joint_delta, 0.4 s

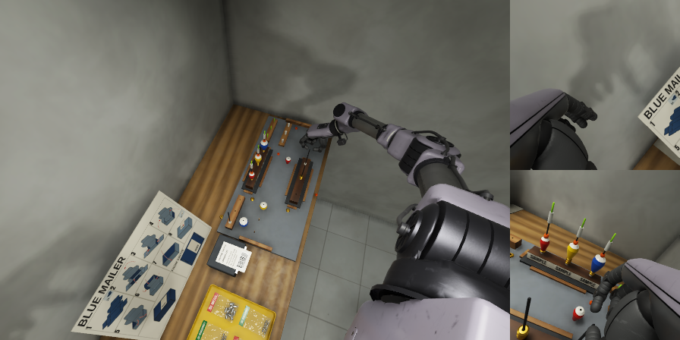R joints -8 59 59 107 -48 -57, 338 -647 177, -2 17 -98, 99 15 1, 6, tips 16 31 109, 22 62 110, 5 43 74, -11 40 66, -27 38 59. L joints 3 26 131 21 -94 17, 450 340 395, 0 0 -100, -100 0 0, 96, tips 15 12 123, 26 -105 124, 5 -106 125, -16 -106 122, -40 -102 103. Torso joints 751. Base. Head -54 60. Camera 199 -54 987, 29 -40 -87, -81 -58 0

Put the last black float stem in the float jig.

R395507717382608703500t500500500i500500500m500500500r500500500l500500500 L500500500499500500500t500500500i500500500m500500500
